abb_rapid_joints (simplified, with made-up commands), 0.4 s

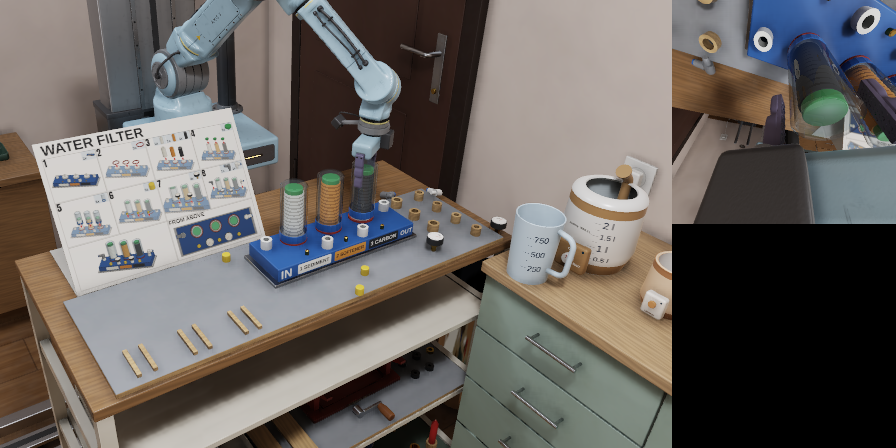R joints -11 42 22 97 -34 53 -6, 545 231 962, -1 0 -100, 55 -84 -1, 72. Torso joints 566. Base. Camera 1547 -616 1584, -69 52 -51, 58 81 5
MoveAbsJ [-10.9,41.7,21.6,96.9,-33.6,53.4,-5.8], v10, fine, tool0;
g_MoveTo 72.0;
Set_torso [566.2];
Set_base [0.0,0.0,0.0];

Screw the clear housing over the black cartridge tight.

MoveAbsJ [-0.9,41.6,32.8,102.5,-43.9,53.2,-49.5], v150, fine, tool0;
